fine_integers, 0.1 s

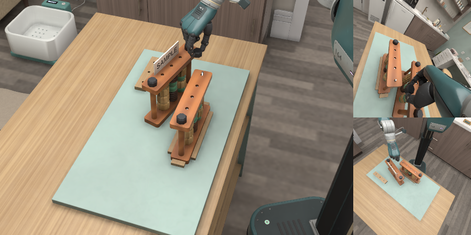R 401 -275 229, -1 -1 -100, 88 47 -1, 12, tips 15 28 124, 15 66 125, 6 45 63, -10 42 56, -22 41 51. Base. Camera 671 771 1064, -13 -68 -72, -98 20 0
40078,-27463,22949,-16128,-26936,196,1199,1489,2836,12435,1519,6600,12526,647,4470,6279,-1036,4248,5593,-2172,4143,5070,0,0,0

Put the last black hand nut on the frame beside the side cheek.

39758,-24811,22687,-18286,-25493,198,0,1532,3707,12233,1635,5726,12323,648,4473,6272,-1059,4271,5566,-2128,4143,5064,-3,2,-1
